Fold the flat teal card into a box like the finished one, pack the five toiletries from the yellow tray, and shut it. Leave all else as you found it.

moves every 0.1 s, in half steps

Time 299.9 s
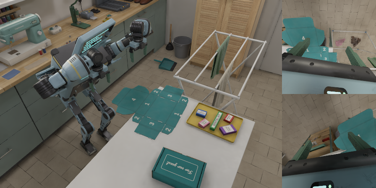C541 R427709515501600500570500571110e364677475 L486696572500600500570500571110e498678638

hold
R500498500 L500498500
R499490501e510506496 L499490501e499490501
R499478501e516508494 L499478501e496478504
R500470500e513498497 L499470501e494468502
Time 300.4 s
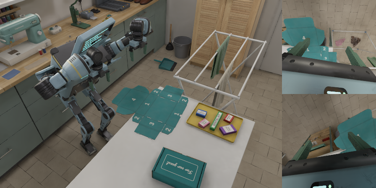C541 R427707515501600500570500571110e366678475 L486694572500600500570500571110e498675638

R500464500e511488501 L500464500e494464502
R500456500499500499500e511482504 L500456500e493460501
R500452500e511480504 L500452500499500499500e493458498
R499454501e510476505 L500452500e494458500
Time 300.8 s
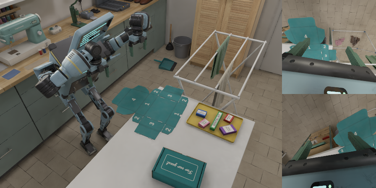C541 R427697515501600499570500571110e368674475 L486684572500600499570500571110e496667638

R500456500e507470505 L500454500e493456501
R500456500e505468506 L500458500e493456501
R500458500e504470504 L500460500e494458500
R500462500e504470504 L500462500e496460501
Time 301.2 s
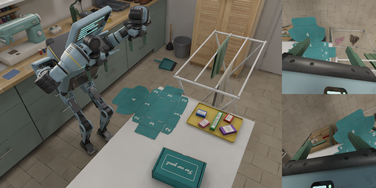C541 R427689515501600499570500571110e369668476 L486676572501600499570500571110e495657639

R500460500e502468506 L500458500e493458501
R500460500e502468506 L500458500e494460500
R500460500e501466504 L499460501e496460501
R500456500e500460506 L500458500e494456502
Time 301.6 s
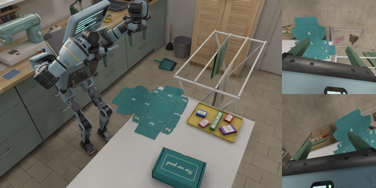C541 R427679515501600499570500571110e370661477 L486666572501600499570500571110e493649639

R500454500e498456507 L500456500e493456501
R500456500e495456507 L500456500e494458500
R500462500e494458505 L500460500e496460501
R500460500499500499500e495458507 L497458500e494458502
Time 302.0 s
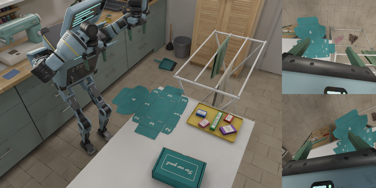C541 R427670515501600499570500571110e369651479 L486656573501600499570500571110e492639639

R500458500e495458507 L499460501499500499500e494458502
R499458501e495458507 L500458500e494458502
R499456501e495456510 L500454500e493456501
R500456500e495456510 L500456500e493456501
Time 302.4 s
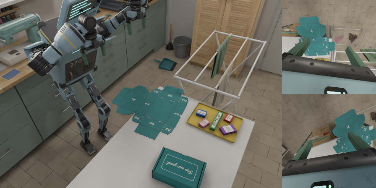C541 R426660515502600499570500571110e368642480 L486647573501600499570500571110e491630639

R500458500e494456511 L499458501e493458501
R500458500e492458512 L499458501e491458502
R499462501e492460512 L500460500e490460501
R500464500e492462512 L501462499e490462501
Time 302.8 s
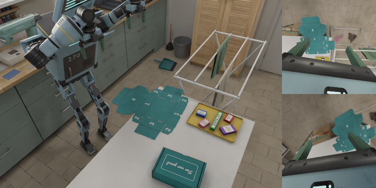C541 R426651515502600499570500571110e366633483 L485638573501600499570500571110e489621640

R501466499e492464515 L501466499e490464501
R501472499e491464516 L501472499e487462503
R503482500501500501500e488470516 L503482497501500501500e487466503
R503494497e494486511 L503496497e493484498
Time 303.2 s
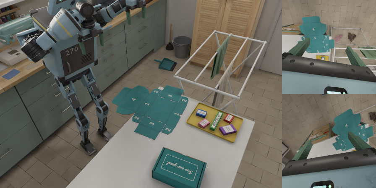C541 R427645515501600499571500571110e364626486 L486632573501600499570500571110e486613640

R504502496501500501500 L504502496501500501500e497496497
L503508497
hold
hold
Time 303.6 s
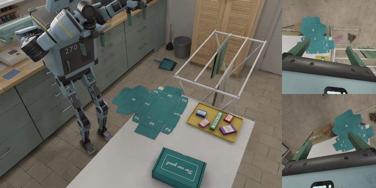C541 R428646514500600500571500571110e364626486 L487633572500600500570500571110e486613640

L497494503
B501500501
B507499504
B518499509
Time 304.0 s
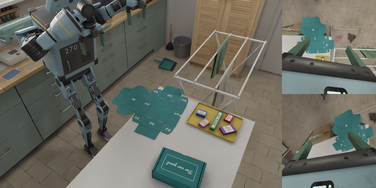C541 R428645515501600500570500571110e365626486 L487632572500600500570500572110e487613639

B530498515
B541497521
B550497527
B557497530
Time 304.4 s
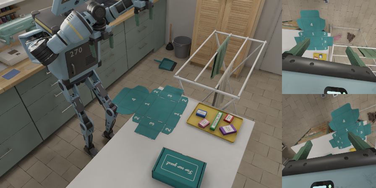C541 R444646506501600500566500575110e383626474 L499632567500600500565500576110e495613635

B563496533
B565496534
B566497535
B564497534
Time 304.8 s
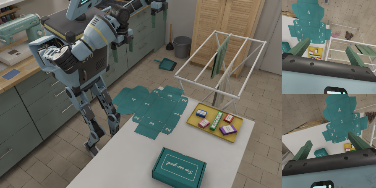C541 R469646495501600500559500581110e415626456 L519632561500600500558500581110e510613627

B560497532
B554497528
B545497524
B535497519
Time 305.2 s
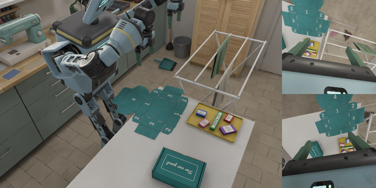C541 R499646486500600500551500586110e444626444 L542633557500600500550500587110e524613623

B524498513
B512499506
hold
hold
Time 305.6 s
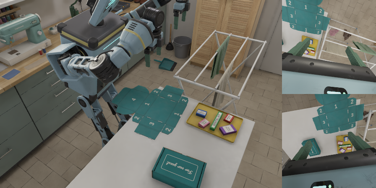C541 R506646485500600500549500587110e452626441 L547633556500600500548500588110e528613621

hold
hold
hold
hold
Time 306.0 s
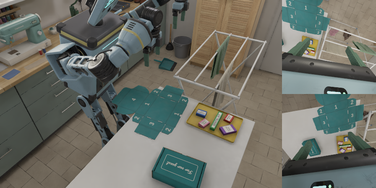C541 R505646485501600500549500587110e452626441 L546632556500600500548500588110e528613621

hold
hold
hold
R501502499500504500500 L500502500500496500500
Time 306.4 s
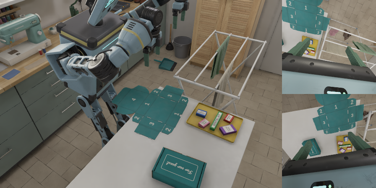C541 R505645485501600500549500587110e452626441 L546632556500600500548500588110e528613621

R506514498500522500500e490488495 L496516496500480500500e494490511
R509526495500542500500e481474493 L489532491499460501497e486482515
R512532492500556500500e475462496 L484540488499444501500e491486516
R515536490500564500500e475460498 L482544486499436501495e498496513
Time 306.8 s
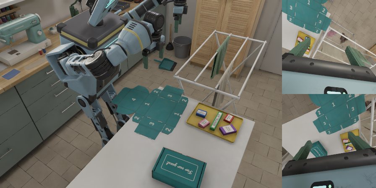C541 R507650484500600500570500571110e449621440 L544638554500600499523501597107e526610624

R518542487501574501500e484478500 L481554485498428504500e498506510
R521548484501580501500e497500497 L481560482498422504500
R524548484500586500500e500506497 L480560480498416504500
R524554484500592500500 L476568482500410506496
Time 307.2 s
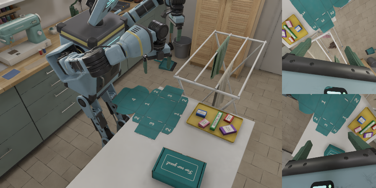C541 R511661481499600500598501520110e447619440 L540651551498600498467501594103e526612625

R524550484500596500500 L474566480498406504500
R524560484499600501500 L474574480500402506500e503502495
R525562483499604501500 L474576477501398507500e503498492
R525562483499608501500 L473574476501396507495e504496489
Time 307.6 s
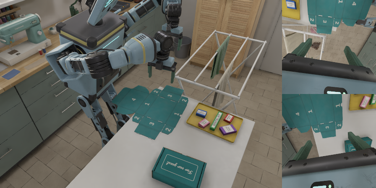C541 R517672477499600500586501449110e449621440 L534666546496600496413499549099e526612625

R524568482500610503500 L472582477502394509500e505498482
R524564484499610501500 L473580476501392507500e504496475
R522566486497610500500 L473580476502394509500e505496469
R522570486499610501500 L472580474502394511497e505496463
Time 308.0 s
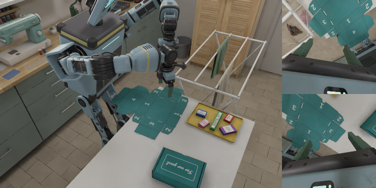C541 R521687474498600501521501402110e452625441 L528684541494600494404493473094e527611619

R522568486499610501500 L473580473504394510500e504494456
R521568487499608501500 L476580473504396510500e504498451
R516570488497606503500 L476582473504400510500e503498444
R513570491497602503500 L478580472504402510500e505506439
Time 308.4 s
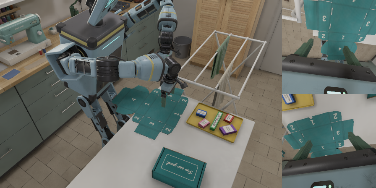C541 R526702471498600502444500417110e457630443 L522701535492599491451488414091e528611608

R510570494497598503500 L479578473505406512500e519534452
R510566494497594500500 L480574472505412512500e530560468
R507570499497590503500 L482576471505416512500e537584475
R507570505497588503500 L483574469505418509500e533590476
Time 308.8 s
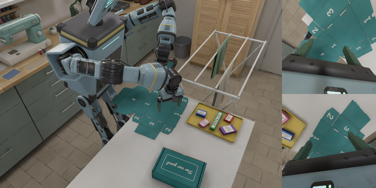C541 R528717469497600502403498474110e461636446 L518718529490599489516491402091e534623599

R510574518496586501500 L483576469506420510500e520572466
R515580529497584500500 L482578468505422512500e509550450
R516574534499574501500e528554531 L483570469504432510500
R515560529499560501500e522550528 L487556477504446507500
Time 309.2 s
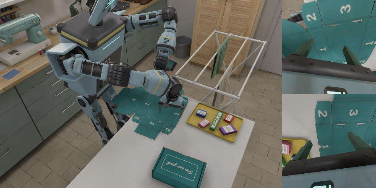C541 R531734475497600502406496534110e466645452 L514735522489599488566498425091e536635589

R510532518499534501500e512528519 L494530487501468504500
R501514507500512500500
R501498501
hold
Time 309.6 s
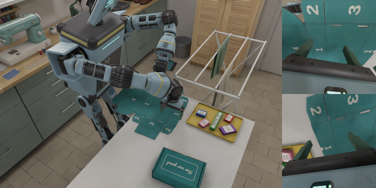C541 R532738477497600502413497548110e468649454 L513738521489598487576500435091e536637587

R500504500 L499504499
R501516499 L503516497
R504528499 L503528497
R504534499 L503534497e506534498
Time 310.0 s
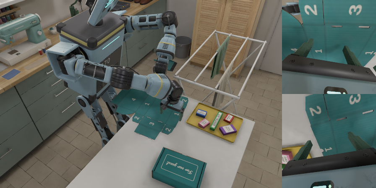C541 R532741477497600502412496548110e469651455 L514742520488598487576500435091e536639585

R504530499 L501530499e508544506
R500528500 L501526501e506540510
R500520500 L501522501e504530507
R500514500 L501516499e502526506
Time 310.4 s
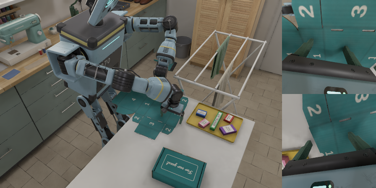C541 R533747477497600502412497548110e469655456 L514747520489598487576500435091e537647587

R500512500 L499516499e502524506
R500510500 Le501518501
R500510500
hold
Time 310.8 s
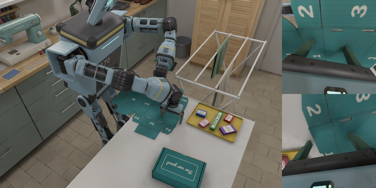C541 R533747477498600501412498548110e469656457 L514747520489599487576500435091e538649588

hold
R487506506 L499518499
R475502511 L499522499
R475502511 L499524499
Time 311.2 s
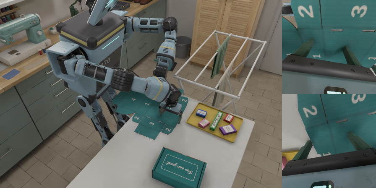C541 R530747478499600501412498548110e469654455 L514747520489599487576500435091e538649588

R488500505 L499528499
R493496504 L500528500
R494492505
R494488505
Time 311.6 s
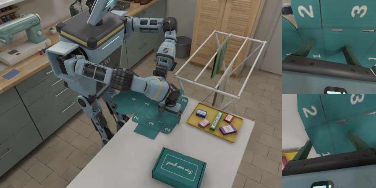C541 R530746478499600501412498548110e468653454 L514747520489599487575500434091e538650588

R493486507
R491482508
R488476508502498506500
R485470510506498510500
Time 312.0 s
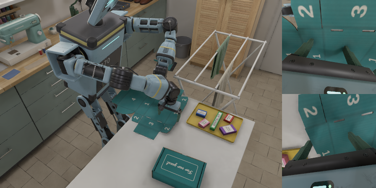C541 R529742478497600502412497548110e468650454 L514747520489599487575500434091e538650588

R481464514510498515500
R476460518513500515500
R469462522513500512487
R463470525515500505500
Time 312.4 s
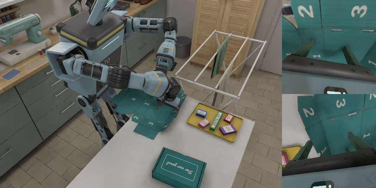C541 R525733480491599509413488548102e466647451 L514747520489599487575500433091e538650588

R462482526517500501465
R459500526518500500500
R459516526520500498466
R466532522517500501500
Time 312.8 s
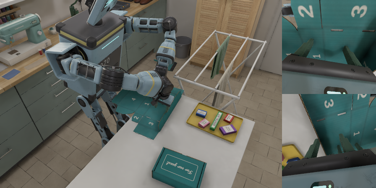C541 R517731484496598519413487548053e459643443 L514747520489599487575500433091e538650588

R473544518511500504500
R481550514
R479550513
R482542510
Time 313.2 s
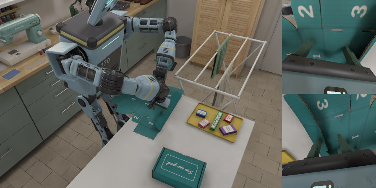C541 R514738487497598522413487548050e458646441 L514747520489599487575500434091e538650588

R481546509
R483548507
R486546505
R486546505
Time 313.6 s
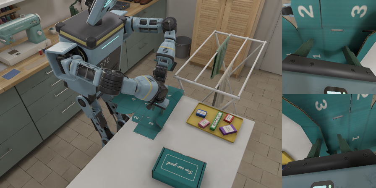C541 R513740487499598521413489548049e458646441 L514747520489599487575500434091e538650588

hold
hold
R490538504
hold
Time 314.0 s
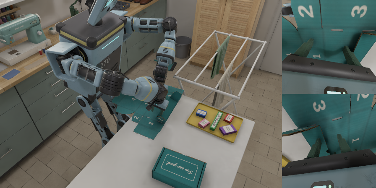C541 R512742488497598521413487548049e459648441 L514747520489599487575500434091e538650588

R497520500
R499508499
R500494497504500504503
R503480497
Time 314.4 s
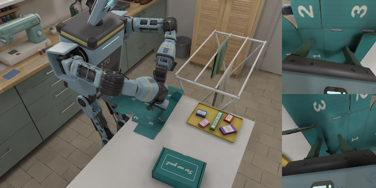C541 R513740488496597522413486548053e459648441 L514747520489599487575500434091e538650588

R509470495503500503511
R516466491
R524466484497492500489
R531466475488472492500
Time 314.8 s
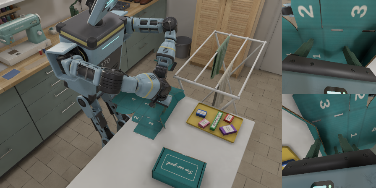C541 R516732485496598520411487543051e458644441 L514747520489599487575500434091e538650588

R536468465481448488478
R538472456475426484500
R537480451475416487486
R535492453482418495500
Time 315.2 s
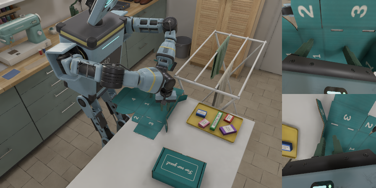C541 R524726476500600502400500492023e460640444 L514747520489599487575500434091e538650588

R531502454490420504490
R527508452495418507500e512520511
R524508452499418508494
R521508455501422510500
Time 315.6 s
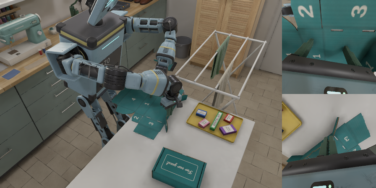C541 R529726466495600497422494437004e462644446 L514747520489599487575500434091e538650588

R518510457502430511495
R516508464502442509500
R511506474502456506500
R506506486
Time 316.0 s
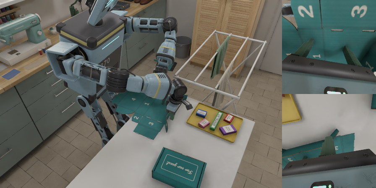C541 R531727460491599496452492413000e464649448 L514747520489599487575500434091e538650588

R503506495501494501500
hold
R503502500500500500500
hold
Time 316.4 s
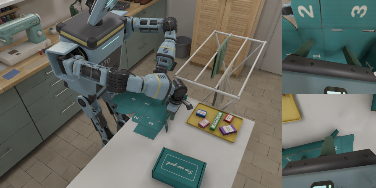C541 R531727460491599496453492412000e464649448 L514747520489599487575500434091e538650588

R503504497
R500512497500502503500
R496532496497502508500
R495552497494502511500
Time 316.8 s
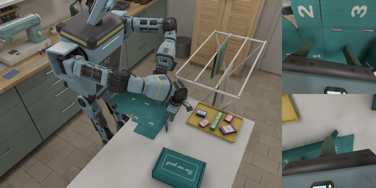C541 R530731459487599494452488413000e465651450 L514747520489599487575500434091e538650588

R496568498494502511500
R496568496498502510500
R488556489506500510500
R475536487515502508500
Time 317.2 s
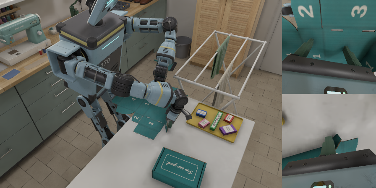C541 R528743458480598496452486413000e468661455 L514747520489599487575500434091e538650588

R457520487524502503500
R444510494529502496500
R441502512531504486500
R446500532525504477500
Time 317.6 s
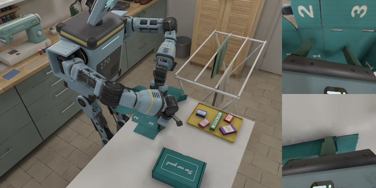C541 R517745458484598513451504413000e457660439 L514747520489599487575500434091e538650588

R456498547514504471500e435472432
R474496558503504470500
R495496566490502474500
R516494566481502479500
